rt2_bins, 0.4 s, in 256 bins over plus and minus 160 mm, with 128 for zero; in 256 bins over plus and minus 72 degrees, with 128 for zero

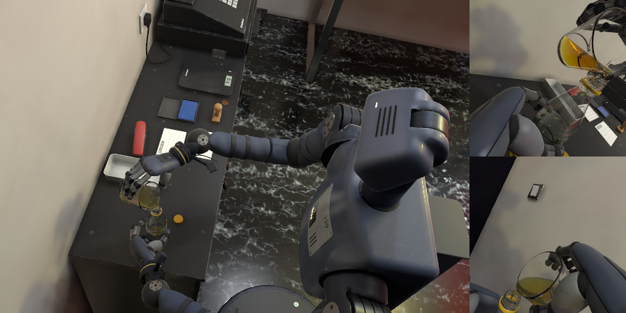R 544 -128 240, 36 61 -70, 60 43 68, 68, tips 15 6 124, 20 88 125, 4 89 125, -12 88 122, -28 88 109. L 502 -110 102, -24 -91 -35, -97 25 0, 52, tips 15 -12 124, 24 -78 125, 7 -79 125, -10 -43 56, -22 -42 51. Camera 348 472 1281, -3 -60 -80, -98 -14 14

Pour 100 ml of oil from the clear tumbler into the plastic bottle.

0 128 128 128 127 127 128 114 128 128 128 128 128 128 128 128 128 128 128 128 128 128 128 128 128 128 128 128 128 157 128 128 128 128 128 128 128 128 128 128 128 128 128 128 128
